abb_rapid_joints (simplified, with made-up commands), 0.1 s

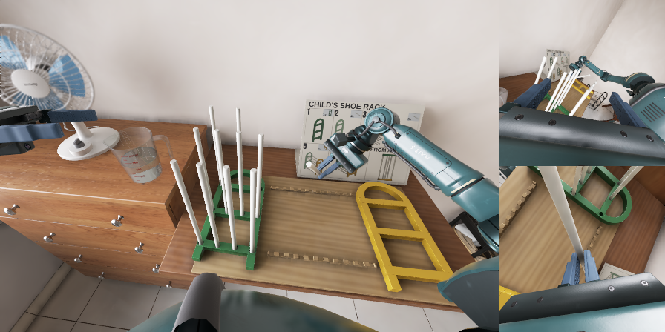R joints 40 55 -33 87 -92 84 -101, 502 -312 155, 13 48 -86, 86 38 34, 10. L joints 37 39 1 93 -57 89 -33, 463 224 409, 6 -100 -7, -95 -8 29, 110. Torso joints 487. Base. Camera 111 -15 581, 73 -14 -67, -19 -98 0
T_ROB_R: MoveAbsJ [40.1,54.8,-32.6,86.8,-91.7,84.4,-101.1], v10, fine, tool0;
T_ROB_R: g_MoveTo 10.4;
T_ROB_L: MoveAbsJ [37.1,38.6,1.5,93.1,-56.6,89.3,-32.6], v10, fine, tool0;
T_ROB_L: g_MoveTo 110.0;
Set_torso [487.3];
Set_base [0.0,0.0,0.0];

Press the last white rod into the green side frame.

T_ROB_R: MoveAbsJ [40.8,48.6,-30.8,82.7,-89.0,83.6,-92.2], v300, fine, tool0;
T_ROB_R: g_MoveTo 0.4;
T_ROB_L: MoveAbsJ [37.2,38.6,1.5,93.0,-56.5,89.3,-32.6], v10, fine, tool0;
